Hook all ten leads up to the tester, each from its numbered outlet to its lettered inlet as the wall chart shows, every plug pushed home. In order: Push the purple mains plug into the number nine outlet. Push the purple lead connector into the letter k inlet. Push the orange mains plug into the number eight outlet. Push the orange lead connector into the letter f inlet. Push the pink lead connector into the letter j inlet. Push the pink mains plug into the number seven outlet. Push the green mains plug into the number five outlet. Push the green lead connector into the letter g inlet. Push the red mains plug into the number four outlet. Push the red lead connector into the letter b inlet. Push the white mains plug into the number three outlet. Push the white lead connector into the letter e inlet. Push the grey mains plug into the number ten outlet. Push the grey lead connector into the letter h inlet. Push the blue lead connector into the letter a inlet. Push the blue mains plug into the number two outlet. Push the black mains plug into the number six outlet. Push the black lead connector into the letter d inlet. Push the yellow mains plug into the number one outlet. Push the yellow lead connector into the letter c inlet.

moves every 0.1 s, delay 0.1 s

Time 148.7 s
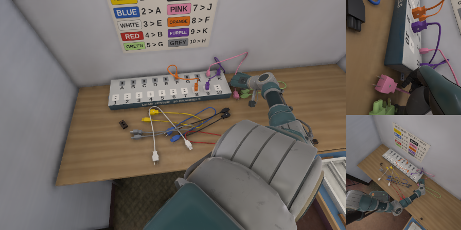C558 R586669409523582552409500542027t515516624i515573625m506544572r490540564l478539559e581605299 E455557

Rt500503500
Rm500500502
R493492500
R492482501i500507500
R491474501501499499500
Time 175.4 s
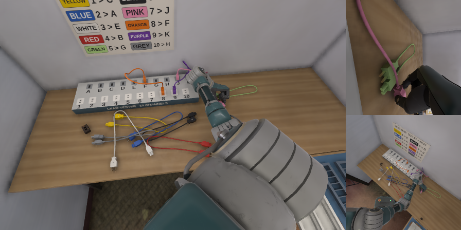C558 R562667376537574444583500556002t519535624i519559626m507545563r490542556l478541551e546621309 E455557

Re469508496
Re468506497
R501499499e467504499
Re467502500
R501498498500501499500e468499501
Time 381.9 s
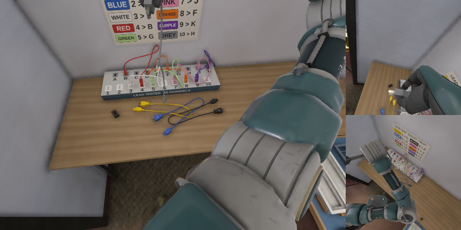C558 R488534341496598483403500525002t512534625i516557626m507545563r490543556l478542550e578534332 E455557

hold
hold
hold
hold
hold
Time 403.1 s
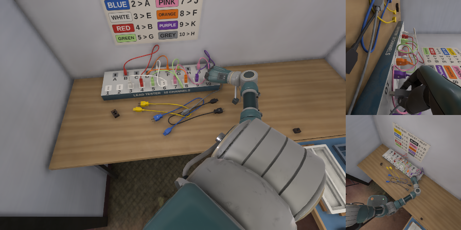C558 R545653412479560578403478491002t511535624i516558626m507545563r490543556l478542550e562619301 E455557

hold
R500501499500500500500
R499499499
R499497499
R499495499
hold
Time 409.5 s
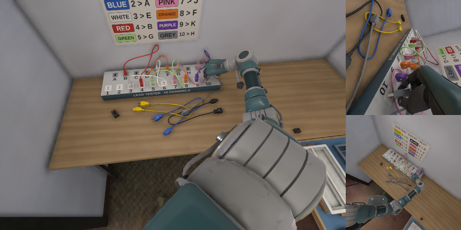C558 R544652413487584553401493486001t511535624i521557626m507545563r490543556l478542550e567608313 E455557

R499499498504504501500e502504493
R498499498508508502500
R498499497509510503500
R498498498510511503500
R498500499510511503500t507519494
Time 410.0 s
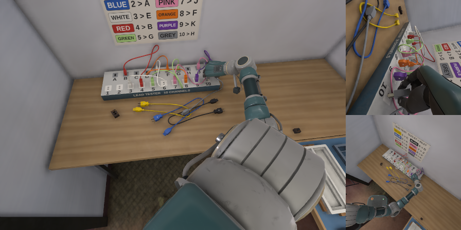C558 R543652413490578562401491496001t511535624i521557626m507545563r490543556l478542550e568612307 E455557

R498500499509510503500
R499499499506507502500
hold
hold
hold
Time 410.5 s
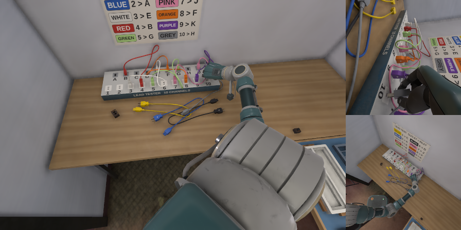C558 R543652413496570571401487507001t511535624i521557626m507545563r490543556l478542550e565619299 E455557

R498500500
R498500502
R498500502
hold
R500500498
R500501498t508520493
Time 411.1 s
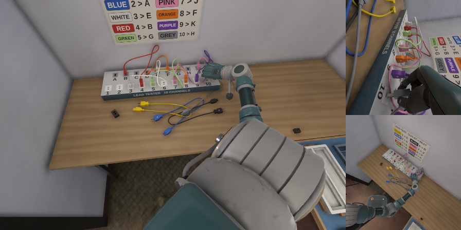C558 R542652414496570571401487507001t511535624i521557626m507545563r490543556l478542550e564618300 E455557

R500502498
hold
hold
hold
hold
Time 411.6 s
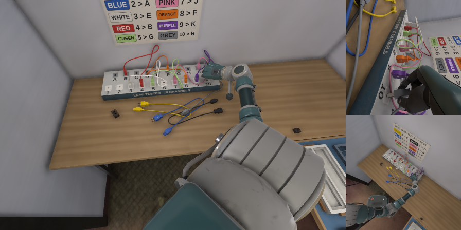C558 R543653414496570571401487507001t511535624i521557626m507545563r490543556l478542550e564619300 E455557

R500500499
R499499500
hold
R498499500
R499500500
R499501499
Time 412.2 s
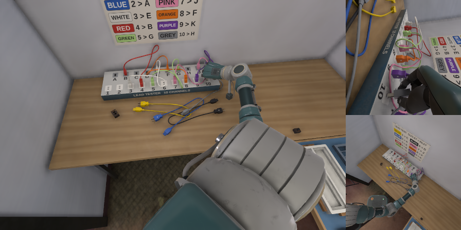C558 R542653415496570571401487507001t512535624i521557626m507545563r490543556l478542550e564618300 E455557

R500501499
R500502498
R501502498
R501502498
Rt509519493
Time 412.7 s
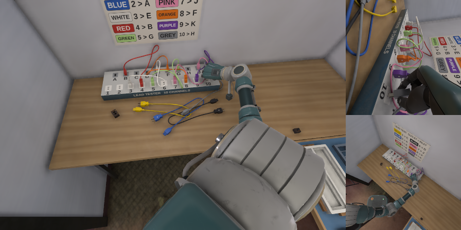C558 R543654415496570571401487507001t512535624i521557626m507545563r490543556l478542550e564619300 E455557

R500502499
hold
hold
R503501497
R507502495
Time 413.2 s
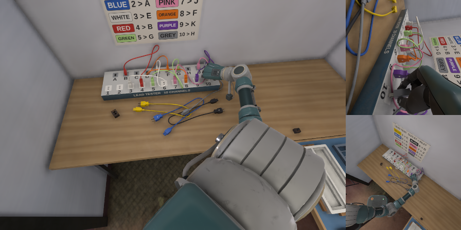C558 R543654415496570571401487507001t512535624i521557627m507545563r490543556l478542550e564619301 E455557

R507503495t505519494
R506505496
R505507497
R504508497
hold
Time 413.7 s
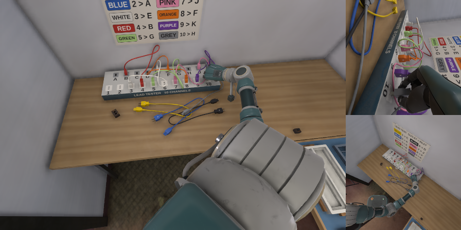C558 R545654414495570572401486507000t511537624i521560627m507545563r490543556l478542550e565619300 E455557

hold
hold
R506505497
R508505497
R508505497
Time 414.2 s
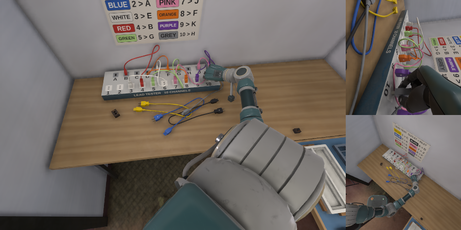C558 R545655414495570572401486507000t511538624i521561627m507545563r490543556l478542550e565619300 E455557

R507506497
R506506497499500498500
R505507498
R504507498
hold
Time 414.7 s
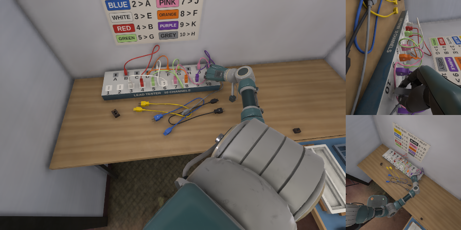C558 R546655414495570572401486506000t512538624i521562627m507545563r490543556l478542550e565618301 E455557

hold
R503507498
R502507498
R502508498
R502508498
R502508498
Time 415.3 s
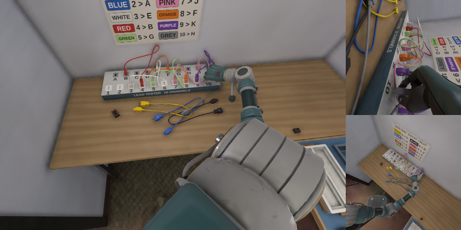C558 R546655414495570572401486506000t511538624i521562627m507545563r490543556l478542550e565618301 E455557

R502509498
hold
hold
hold
R501502498500500499500
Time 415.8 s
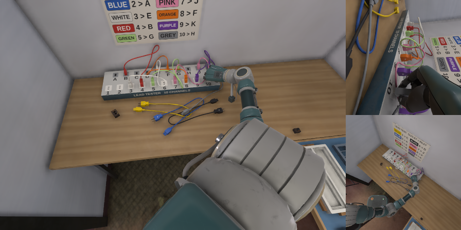C558 R546656414495570571401486507000t511538624i521561627m507545563r490543556l478542550e565619300 E455557

R500499498500500500500t505508497i498483493m500500503r500499502l500499501
R498498499t504494500i495498497m500499506r500498506l501498505
R497497499t504485500i495510498m500501508r500497507l501497506
Rt504485500i496513499m500500506r500499507l501499507
Rt502488500i497514500m500501504
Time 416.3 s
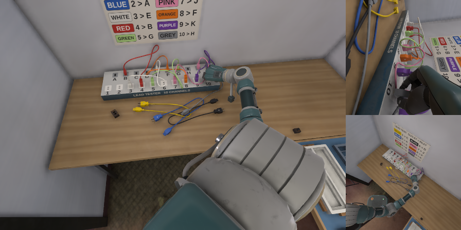C558 R545656414495570571401486506006t513531624i517561625m507544568r490541561l479539555e564619299 E455557

Rt500495500i499505500r500501503
Rm500500502r500500502l500500502
hold
Rt500501500
R500497497500500499500t500503500i500498500m499499502
R500490488498502495500t500504500i500495500
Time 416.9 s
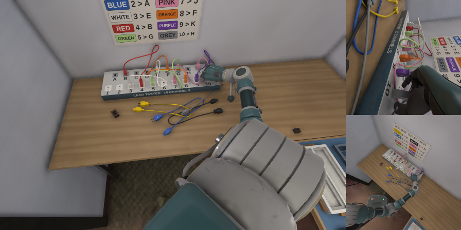C558 R544655414495570571401486507023t515521624i515573625m507544573r490540566l479539560e564619299 E455557

R499482478496504492500t500504500m500499501
R498480475495509492500t500503500i500495500
R497483478494513495500t500503500
R495489483493519498500i500496499l500500499
R495493487492523501500t500500501i500499500
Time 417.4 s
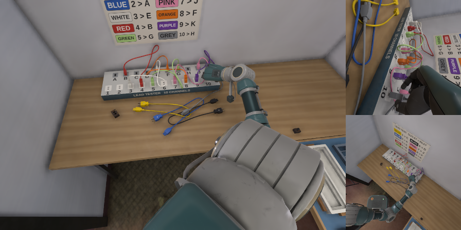C558 R545648405511574566402498519015t515526624i515567625m507543574r490540566l479539560e570619291 E455557

R495496490493526503500t500502500i500497500
R495496492493527504500t500508498i501491498m500500498r500500498l500500498e470517498
R495498495494528504500t500501500i500501500m499500500r499500500l500500501
R495500498495528504500i500503500
R494502500496528504500m500500501r500500501
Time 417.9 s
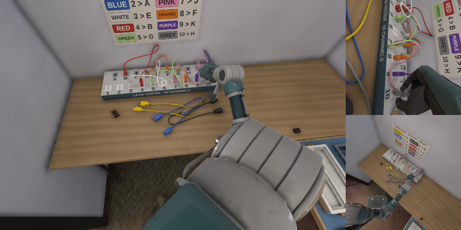C558 R544646400533582546420499560006t515531623i516561624m506543573r490540565l478539558e559626287 E455557

R494503502497528504500
R494504504498528504500
R495505506498527503500
R495507510498525502500
R495510516498522502500
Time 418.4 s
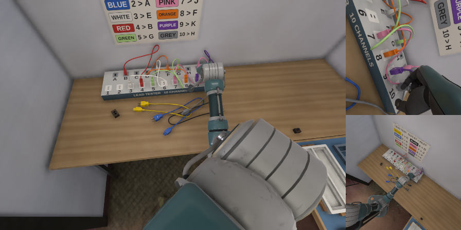C558 R541648401544587521458499591012t515527625i516566625m506543574r490540566l478539560e538630292 E455557

R495513523499518501500
R495514525500513500500
R497510517500507500500
Ri499502501
hold
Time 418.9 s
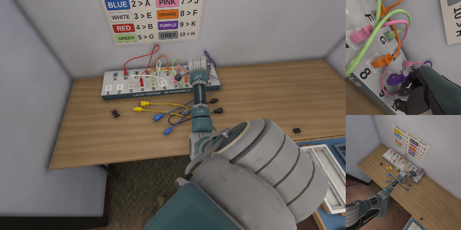C558 R539654410546588507486500599011t515527625i516564625m506543574r490540566l478539560e525627303 E455557

hold
Ri499502500
Ri499502500
R501500499500501501500t500502500i500499500
R501499496503504509500
R500498492506507517500
R500499489508507522500
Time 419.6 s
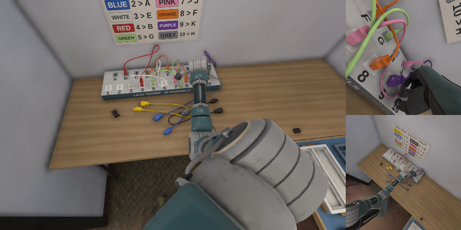C558 R538655410542590508488497599010t515529625i515564625m506543574r490540566l478539560e525627302 E455557

R499500489508506522500e508506485
R500502491507505520500e512505487
R500504494505504516500e514504490
R499506496503502510500e513503493
R500506498501500504500e513501496
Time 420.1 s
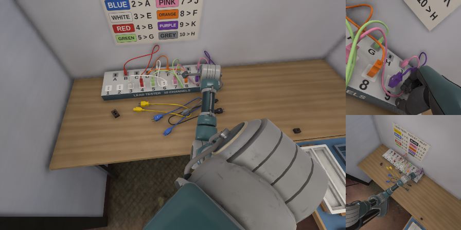C558 R537656407508598516503484599009t515529624i515564626m506543574r490540566l478539560e527630295 E455557

R500504498e508500499
hold
R500504499500500500500
hold
Rt500499500
hold
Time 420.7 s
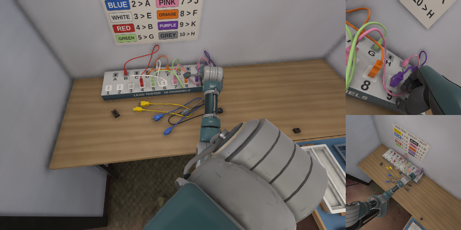C558 R537657407504599517504483598009t515530624i515564626m506543574r490540566l478539560e531630295 E455557

R500504499499500500500t500501500i500497500
R500503500496500500500t500503500i500494500
R500503501492500500500
Rt500503501i501494500
Rt500503500i501494500
R499503498499499500500t500504500i501494500
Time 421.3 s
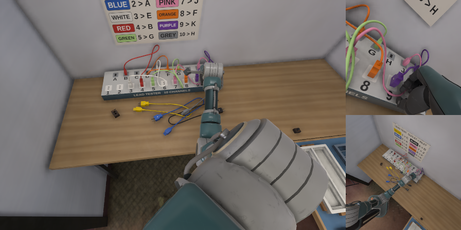C558 R537657407504599510504490599003t515533624i516559626m506543574r490540566l478539560e531629298 E455557

Rt500505500i501494500
hold
Rt500504500i500495499
Rt500505500i500495499
Rt500506500
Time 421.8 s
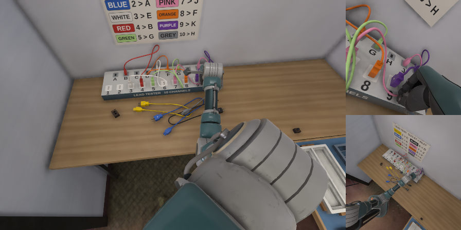C558 R537657407504599510504490599000t515537625i517550625m506543574r490540566l478539560e531629298 E455557

Rt500507500
Rt500508499
Ri501497499
Rt502512495i502490496m500500499r500500499l501500499
Rt502518493i503483493m500500497r500500497l501500497
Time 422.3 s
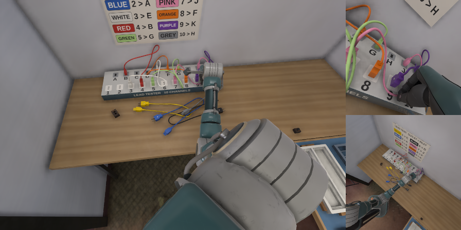C558 R536657407504599510504490599000t514540626i517550625m506543574r490540566l478539560e531629298 E455557

Rt503522491i504480491
Rm500500497r500500497l501500497
R501502498i503482492m500500497r500500497l501500497
Rm500500497
R501501498499501500500t504521492i503483492r500500498l500500498
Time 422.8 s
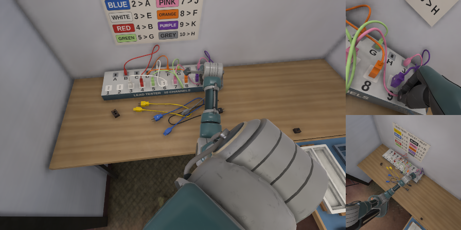C558 R536657407504599509504490599000t513540625i517548624m506543570r490540562l479539556e531629298 E455557

R499499497499506501500t504514495i502490496m500499500r500501500l500501500
R498497496499510503500t503501498i499504500m500500504r500500502l500500503
R496498496499511504500t502492499i498514501m500500506r499501505
R497500498500510504500t502491499i497514500l500500503
R498503499500506503500t501492500r500501503l500500502
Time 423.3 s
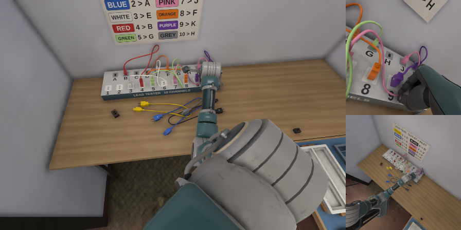C558 R535657406501600508515492599000t514539624i517552625m506543572r490540562l479539557e527629298 E455557

R500505498r500500502l500500502
R501504498i499501500
hold
Rt500497501
Rt499496501
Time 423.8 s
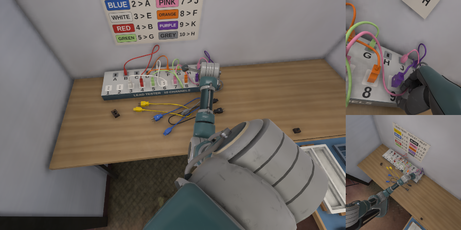C558 R535658406498600508521493598005t516533624i515563625m507543574r490540566l479539560e525629298 E455557

hold
Rt499496501
Rt499499501i500498500
Rt499502501i500496500
hold
Rt500504500i501496500
Rt500505500i501496500
Rt500505500i501496500
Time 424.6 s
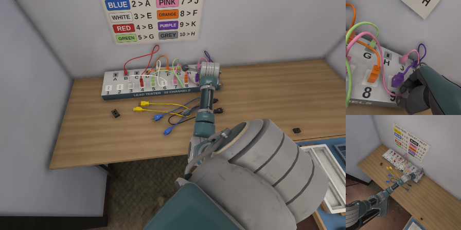C558 R535657406498600508521493598002t515534625i516559625m507543574r490540566l479539560e525629299 E455557

Rt499506500i500496500
Rt499507499i500496500
Rt499507499i500496500
Rt500508499i501495499
Rt500507499i501494499
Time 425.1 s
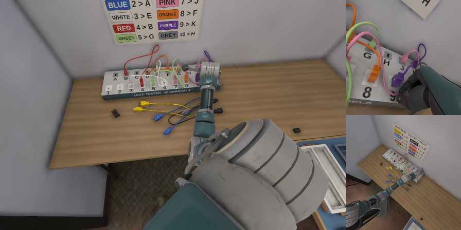C558 R535657406498600507521493598000t515538625i516554626m506543574r490540566l479539560e525629299 E455557

R500505499t500508499
Rt500508499
Rt500506498
Rt501513495i502490496m500500498r500500498l500500498
Rt501521492i503482492m500500497r500500497
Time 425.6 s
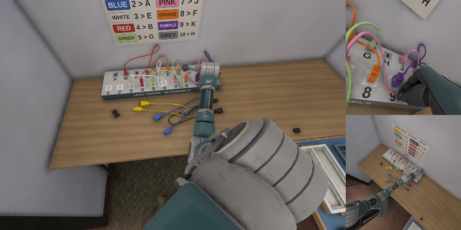C558 R535657407498600508521493598000t516541626i517552626m506543574r490540566l479539560e525629299 E455557

Rt501523492i503480491m500500497l501500497
Rt501522492m500500497r500500497
Rm500500497r500500497l501501497
R500504498m500500497
R499501496499496498500m500500497r500500497l500500498
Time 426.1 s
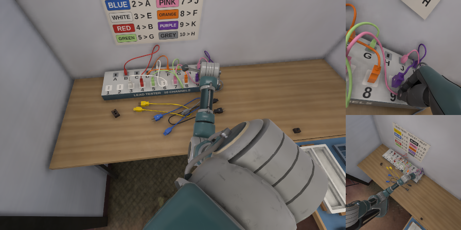C558 R535657406498600508521493598000t515542625i518551626m507543570r490540562l479540556e525629299 E455557

R497498493499491496500m500500497l500500498
R496495491499487495500i502480491m500500497r500501497l500500498
R496492490500486496500m500500497l500501498
R497489493500486497500r500501498l500501498
R497488495499487497500m500501498r500501498
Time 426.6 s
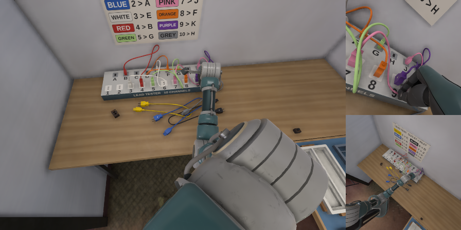C558 R534656403503600507505493600000t513543625i518551626m507543565r490541558l478540553e529630296 E455557

R497488497499488498500l500501499
R497489498499490499500m500501499r500501499l500501499
R499492499499494499500t503509496i501490496m500501501r500501501l501500500
Rm500500502l501499502
Rt503510496m500500503r500500502
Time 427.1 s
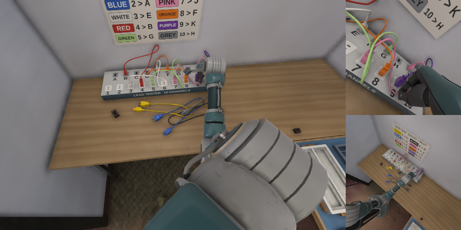C558 R533651402505600506486495599000t513543625i517551626m507545563r490542556l478542551e535629297 E455557

Rt502509496i501492497m500500498r499501498l500501499
Rt502505498i501496499m500500498r499500499l500501499
R501500499501502501500t502504498i501497499m500500499
R503504500501510503500t501498499i500502500m500499504r500498502l500500501
R505507501502518505500t501489500i499512501m500498507r500499504l501498505
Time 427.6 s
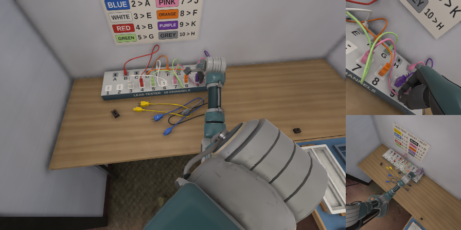C558 R533651402505600506487495599000t514541624i517552626m507545563r490542557l478542551e535629297 E455557

R504509501502520505500t501485500i498522502m500499509r500498508l501498507
R504509501502517504500i498521501
R503509500502511503500i499510498m500501504l500499504
R502509499501505502500r500500502e503501497
R500508497e511501497
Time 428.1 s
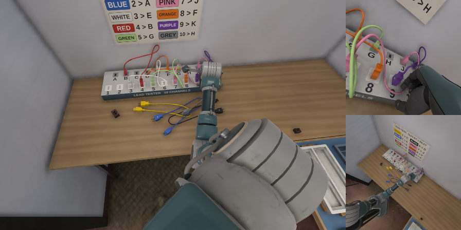C558 R535655403499600508516492598016t515525625i515570627m507543573r490540565l479540559e527630296 E455557

R500505496e512501496
R498503491500497499500
R497501487500495498500t500501500
R496500485500493498500
R496500485499492498500
